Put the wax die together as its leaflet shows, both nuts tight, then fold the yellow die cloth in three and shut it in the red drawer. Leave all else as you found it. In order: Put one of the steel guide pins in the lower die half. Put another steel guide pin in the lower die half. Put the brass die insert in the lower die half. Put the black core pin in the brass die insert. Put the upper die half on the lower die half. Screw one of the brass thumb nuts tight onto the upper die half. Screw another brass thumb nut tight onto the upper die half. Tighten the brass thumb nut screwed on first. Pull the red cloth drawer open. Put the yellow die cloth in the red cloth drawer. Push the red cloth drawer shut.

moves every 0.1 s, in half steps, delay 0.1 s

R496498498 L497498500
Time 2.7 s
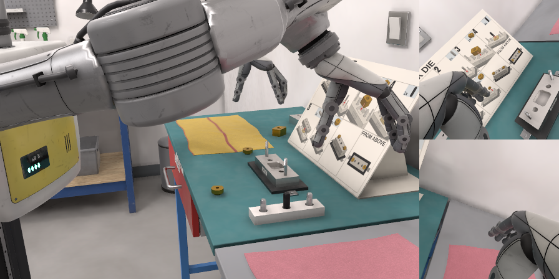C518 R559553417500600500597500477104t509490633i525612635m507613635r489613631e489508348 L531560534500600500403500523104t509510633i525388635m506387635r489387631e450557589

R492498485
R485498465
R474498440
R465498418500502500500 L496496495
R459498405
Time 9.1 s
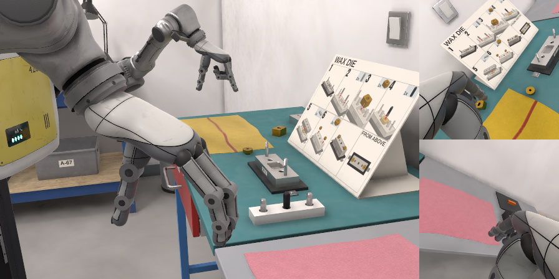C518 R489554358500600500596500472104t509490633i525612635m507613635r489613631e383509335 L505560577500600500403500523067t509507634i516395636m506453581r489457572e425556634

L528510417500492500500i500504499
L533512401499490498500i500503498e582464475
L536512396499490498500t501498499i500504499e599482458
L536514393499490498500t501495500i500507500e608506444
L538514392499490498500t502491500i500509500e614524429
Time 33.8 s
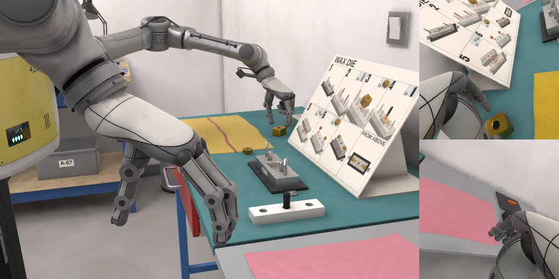C518 R489554358500600500596500472104t509490633i525612635m507613635r489613631e382509335 L554594591500600500425500566027t514479634i516419636m506453580r489456571e453521623

L498512501
L497502500500500500500
hold
hold
Lt501498500i500503500
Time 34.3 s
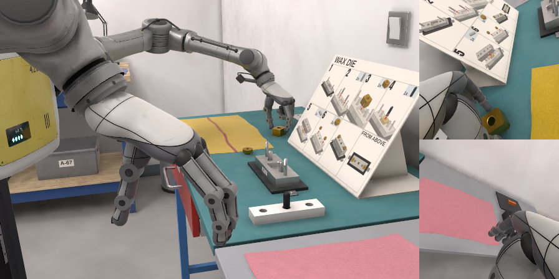C518 R489554358500600500596500472104t509490633i525612635m507613635r489613631e382509335 L554597591500600500425500566027t514479634i516419636m506453580r489456571e454522622

Lt501495500i500506500
Lt501495500
Lt501496500i500506500
Lt501496500i500506500
Lt501496500i500503500
Lt501496500i500501499
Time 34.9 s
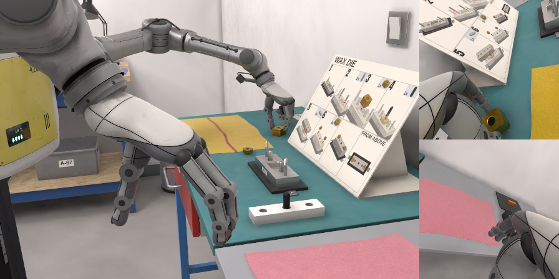C518 R489554358500600500596500472104t509490633i525612635m507613635r489613631e382509335 L554597591500600500425500566017t515473634i517426636m506453580r489456571e454522622

Lt500498499i500506498
Lt500490498i501514497m500500498r500500498
Lt501483495i502521494m501500496r500500497
L499494498t502480495i503521494r500500497
L499482498t501480494m500500497r500500497
L499464498t501480494m500500497r500500497
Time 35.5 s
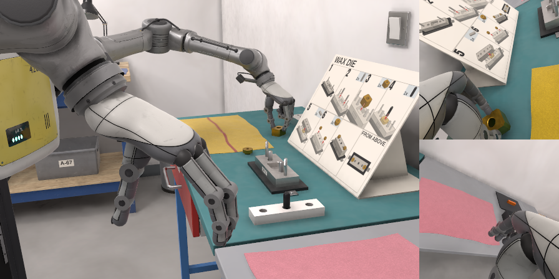C518 R489554358500600500596500472104t509490633i525612635m507613635r489613631e382509335 L554597591500600500425500566014t515472634i516429635m507453576r489456568e453522622

L497442500t502479494m500500497r500500497
L497424497t502480494m500500497r500499497
L494414481500496500500t502480494m500500497r500499497
L493416461500490500500t502480494m500500497r500499497
L486442430500480500500t502480494m500500497
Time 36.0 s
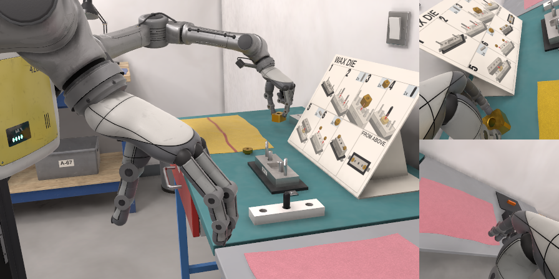C518 R489554358500600500596500472104t509490633i525612635m507613635r489613631e382509335 L554580589500600500424500565014t515471634i517429635m507453571r489455563e450515623

L483472405500470500500t502480494m500499498r500499498
L479490391500466500500t501480494m500499498
L479494388499466498500t501480494m500499499r500499499e522498486
L479496388499466498500t501480494m500499499
L480494390499466498500t501480494
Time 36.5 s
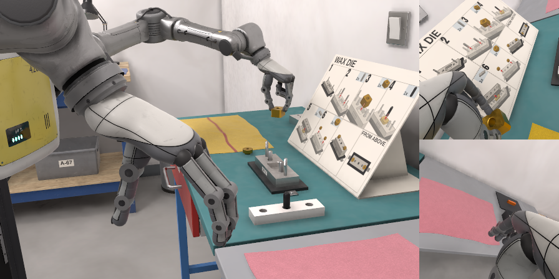C518 R489554358500600500596500472104t509490633i525612635m507613635r489613631e382509335 L550575566500600501411499545015t515471634i517429635m507452568r489454560e451513622

L479494388500466500500t501480494
L480494390498468501500t501480494
L480496390498468501500t501480494
L481496391500466500500t501480494
L480494390500466500500t501480494e580520421
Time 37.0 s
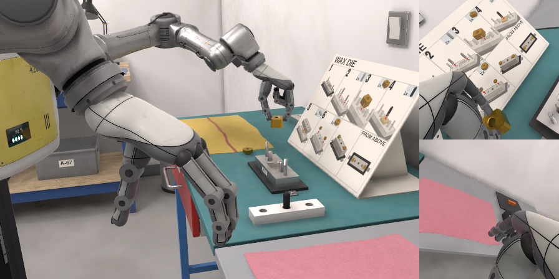C518 R489554358500600500596500472104t509490633i525612635m507613635r489613631e382509335 L544574534500600500401500513015t515471634i517429635m507451568r489454560e469520610

L479496391500466500500t501480494e578512413
L478500394500466500500t501480494e575514404
L481510400502468499500t501480494e570522401
L486536427500478500500t501480494e550530421
L490562458501488502500t501480494e530540452
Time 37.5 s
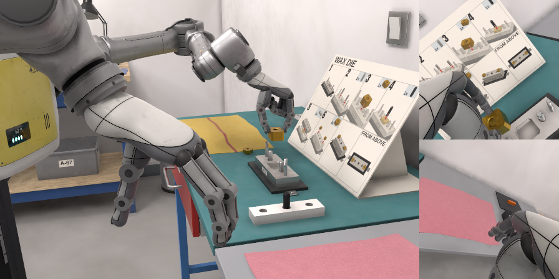C518 R489554358500600500596500472104t509490633i525612635m507613635r489613631e382508335 L540576507501600500401500483015t515471634i517429635m507451568r489454560e486524587

L495562486t501480494e516540478
L497544497t501480494e508528491
L497520503t501480494e503516497
L497506503t501480494e503506500
Lt501480494
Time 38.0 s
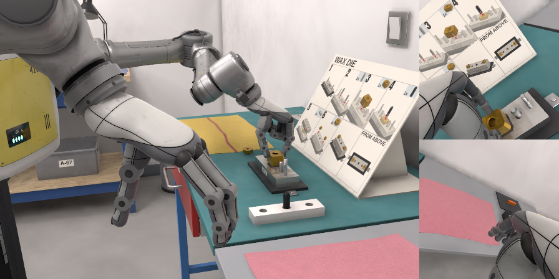C518 R489554358500600500596500472104t509490633i525612635m507613635r489613631e382509335 L539588503500600501402500480015t515471634i517429635m507451568r489454560e488530584

Lt501480494
Lt501480494
Lt501480494
Lt501480494
L498498504t501480494
Lt501480494
Lt501480494
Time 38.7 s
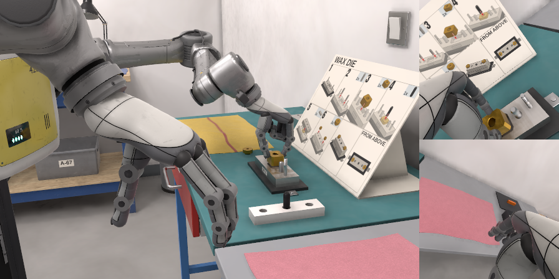C518 R489554358500600500596500472104t509490633i525612635m507613635r489613631e382509335 L539588503500600500402500480015t515471634i517429635m507451568r489454560e488530584

Lt501480494
Lt501480494
Lt501480494
L497500500t501480494
L499504498t501480494
L500508500t501480494
L498508501t501480494
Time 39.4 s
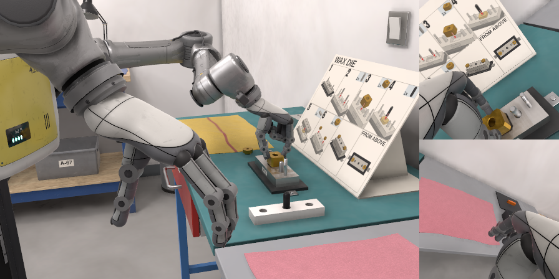C518 R489554358500600500596500472104t509490633i525612635m507613635r489613631e382509335 L539589503500600500402500480015t515471634i517429635m507451568r489454560e488531584

L497508503t501480494
L497506503t501480494
L498508504t501480494
L498506501t501480494
L498502501t501480494
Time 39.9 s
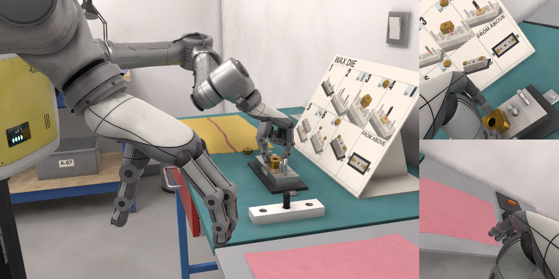C518 R489554358500600500596500472104t509490633i525612635m507613635r489613631e382509335 L539592503500600500402500480015t515471634i517429636m507451568r489454560e488533584

Lt501480494
Lt501480494
Lt501480494
Lt500490498i501510498
Lt500501500i500501500
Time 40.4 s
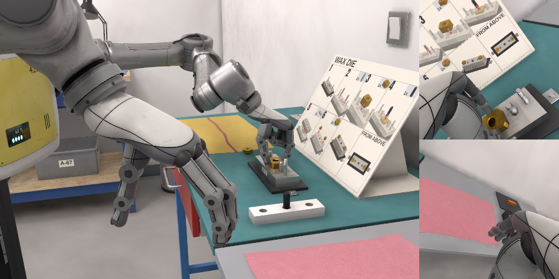C518 R489554358500600500596500472104t509490633i525612635m507613635r489613631e382509335 L539592503500600500402500480015t515471634i517429636m507451568r489454560e488533584

Li500499500
hold
Lt500501500i500499500
Li500499500
Lt499504500i500495500m500500501r500500501
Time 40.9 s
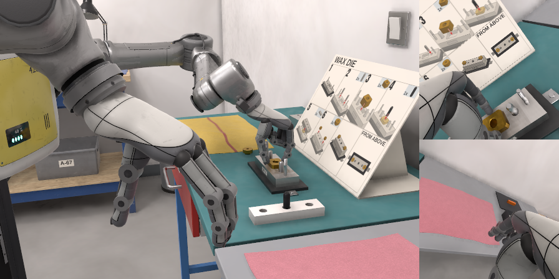C518 R489554358500600500596500472104t509490633i525612635m507613635r489613631e382509335 L539592503500600500402500480018t515473634i516427636m507451568r489454560e488533584

Lt499504500i500494500m500501506r500502505
Lr500503507
Lm500500506r500502507
Lm500500506r500501506
Lm500501506
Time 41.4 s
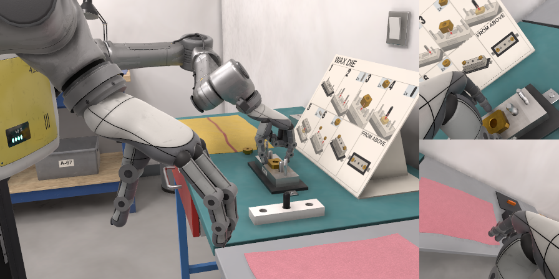C518 R489554358500600500596500472104t509490633i525612635m507613635r489613631e382509335 L539592503500600500402500480025t514477634i516421636m507452575r489456568e488533584

hold
hold
L498490501
L498472501
L497448500
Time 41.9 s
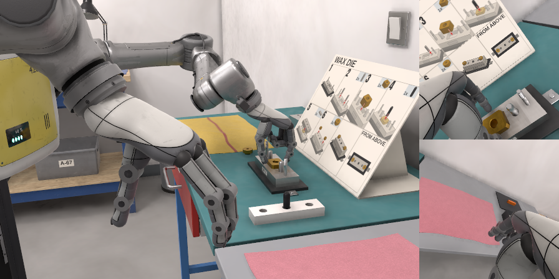C518 R489554358500600500596500472104t509490633i525612635m507613635r489613631e382509335 L539590503500600500402500480024t514477634i516421636m507453580r489457571e488532584

L498426494r500500501e503460492
L496428469e513462470
L496454435e527478436
L496482408e534498417
L496496399e533506404
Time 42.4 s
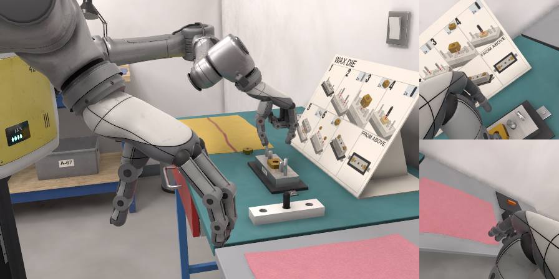C518 R489554358500600500596500472104t509490633i525612635m507613635r489613631e382508335 L538577494500600500402500480024t514477634i516421636m507453580r489457572e490525578

L495500398e529510400
L494500399499500498500e523510402
L492504400e518510402
L494504399e512506402
L495508406
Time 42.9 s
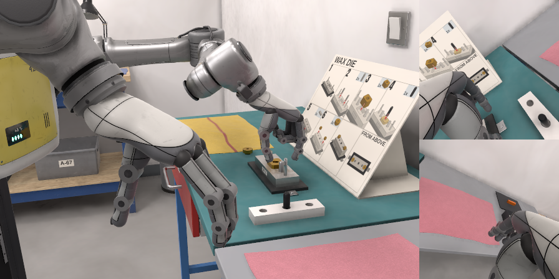C518 R489554358500600500596500472104t509490633i525612635m507613635r489613631e382508335 L537578464499600500402499480024t514477634i516421636m507453580r489457572e497526547

L495518419
L496524445
L496532474
L499526496
hold
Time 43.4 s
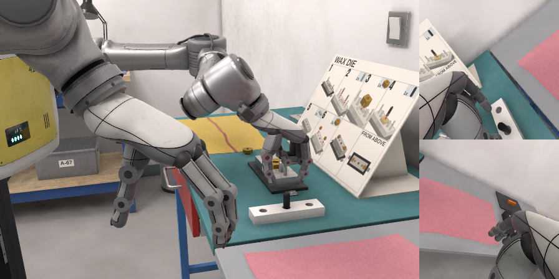C518 R489554358500600500596500472104t509490633i525612635m507613635r489613631e382508335 L537584451500600501402500480024t514477634i516421636m507453580r489457572e497531535

L498500504
hold
hold
L500514503t501497500i500505499
L500530503t501495500i500507499
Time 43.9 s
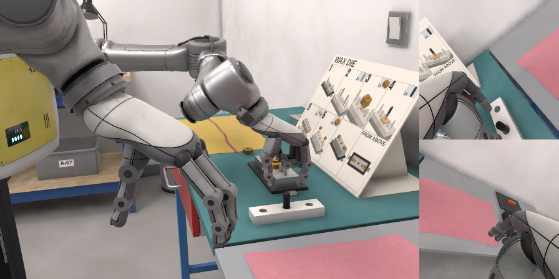C518 R489554358500600500596500472104t509490633i525612635m507613635r489613631e382508335 L537585451500600500402500480024t514477634i516421636m507453580r489457572e497531535

L498536501i500506500
L498530501t501496500e499512496
L498516501i500502500r500500499e499506498
Lt501490498i501509498m500500498r500500497
Lt500499500i500501500m499500501r501500500
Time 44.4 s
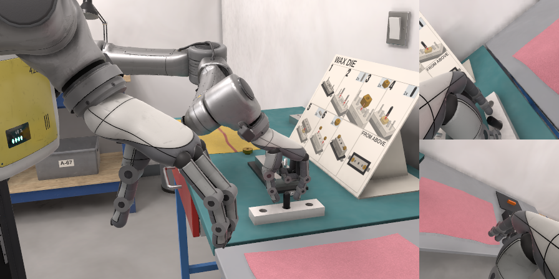C518 R489554358500600500596500472104t509490633i525612635m507613635r489613631e382509335 L537592450500600500402500480012t515469634i517430635m507453579r489457570e497535535

Lt500496499i500505499m499500500r501500500
Lt499503501i499498501m500500502r500500502
Lt500498501i499503501
Li500502501
Lt501496500i501506500
Lt501495500i501507500
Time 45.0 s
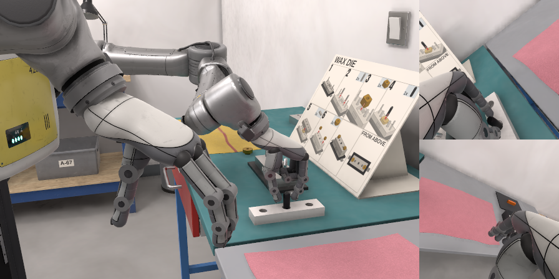C518 R489554358500600500596500472104t509490633i525612635m507613635r489613631e382509335 L537592451500600500402500480007t516466634i517434636m507453581r489457572e497535535

Lt501495500i501506500
Lt500499500i500503499
Lt500496498i501506497m500500499r500500499
Lt501491497i502510496m500500497r500500497
Lt501488496i502511496m500500496
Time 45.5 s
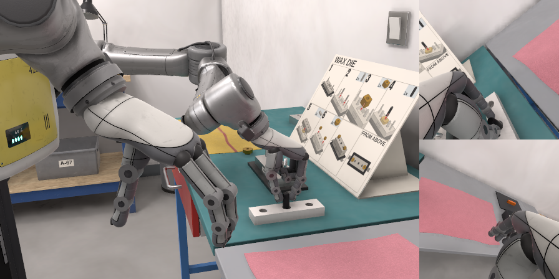C518 R489554358500600500596500472104t509490633i525612635m507613635r489613631e382509335 L537592451500600500402500480003t516465634i517438635m507453580r489457571e497535535

L497496503t501488497r500500497
L497484503t501489497m500500497r500500497
L498468501t501489497m500500497r500500497
L498448501t501489497m500500497r500500497
L498436507t501489497m500500497r500499497
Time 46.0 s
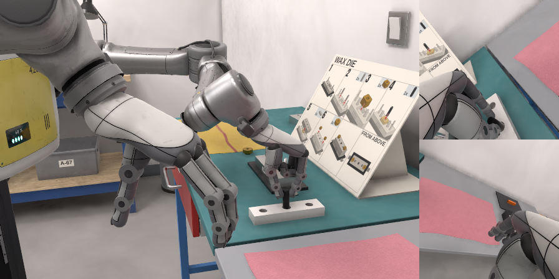C518 R489554358500600500596500472104t509490633i525612635m507613635r489613631e382509335 L537588450500600500402500480002t516463634i518438635m507453575r489457566e497532535

L500424521e500454516
L499422538t501489497m500500497r500499497
L501442568
L503472594t501489497m500500497r500499498
L502492608
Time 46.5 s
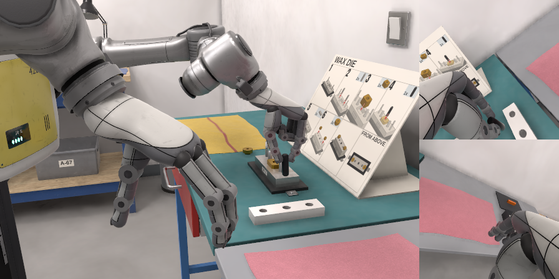C518 R489554358500600500596500472104t509490633i525612635m507613635r489613631e382509335 L537571461500600500402500480002t516463634i518438635m507453571r489455562e497524548

L502494608t501489497m500499498r500499499e487492597
L502496608
L502496608
L503498606
L502504602
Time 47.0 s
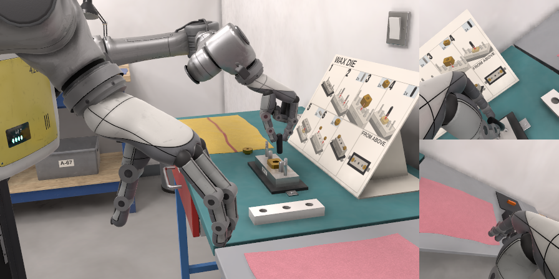C518 R489554358500600500596500472104t509490633i525612635m507613635r489613631e382509335 L538571488500600500402500480002t516463634i518438635m507452568r489454561e492522574

L502528581
L501550555e482520546
L500552530
L498538510
L498520501
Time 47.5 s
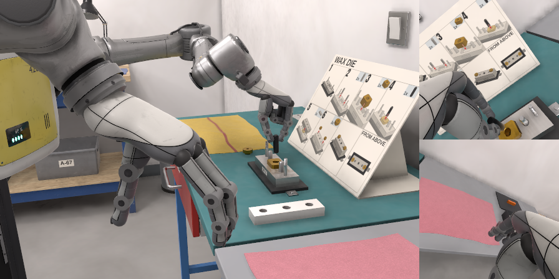C518 R489554358500600500596500472104t509490633i525612635m507613635r489613631e382509335 L539580504500600500402500480002t516463634i518438635m507452568r489454561e487527585

L498506501
hold
hold
L498500501
L498504501
L498506501
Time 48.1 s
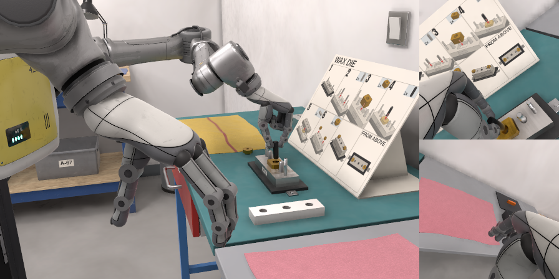C518 R489554358500600500596500472104t509490633i525612635m507613635r489613631e382509335 L539582504500600500402500480002t516463634i518438635m507452568r489454561e487528585

L498508501
L498508501
L497510503
L497510503
L497510503
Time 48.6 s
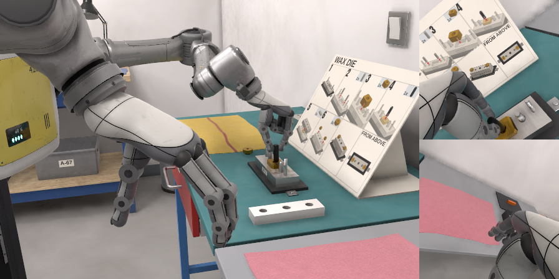C518 R489554358500600500596500472104t509490633i525612635m507613635r489613631e382509335 L539585504500600500402500480002t516463634i518438635m507452568r489454561e488529585

L498510501
L498510501
L498508501
L498508501
L498508501
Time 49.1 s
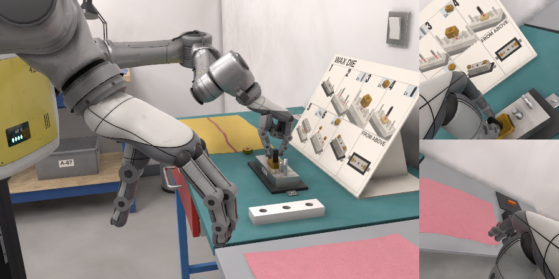C518 R489554358500600500596500472104t509490633i525612635m507613635r489613631e382509335 L539587503500600500402500480002t516463634i518438635m507452568r489454561e488531585

L500510503
L500508503
hold
hold
hold
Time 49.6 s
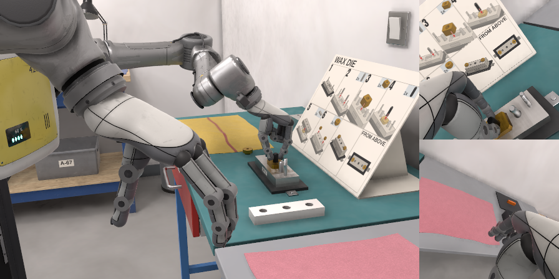C518 R489554358500600500596500472104t509490633i525612635m507613635r489613631e382509335 L539589503500600500402500480002t516463634i518438635m507452568r489454561e488532584

Lt501494498i501505498
Lt500501500i500501500
Li500499500
hold
Lt500501500i500499500
Li500499500
Lt499505500i499495500m500500501r500500501
Lt499504500i499495500m500501505r500502505
